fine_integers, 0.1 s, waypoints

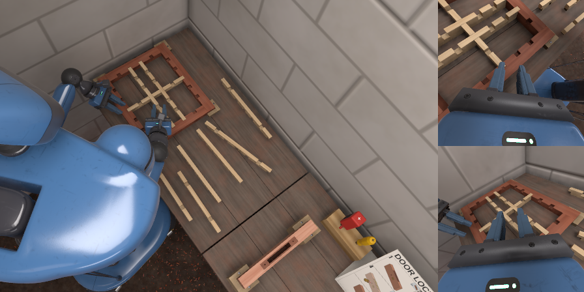R 428 -178 145, 90 23 -37, 25 -97 0, 28. L 427 -8 72, -3 -71 -70, -100 4 0, 28. Base. Camera -169 -425 1482, 35 -1 -94, 20 -98 9
42762,-17779,14505,-24705,-3131,-16788,2790,42651,-757,7197,17196,-17833,7134,2783,0,0,0

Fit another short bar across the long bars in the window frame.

42556,-17891,14501,-24673,-3122,-16815,2790,42484,-869,7296,17266,-17819,7163,2783,-1610,-646,-746
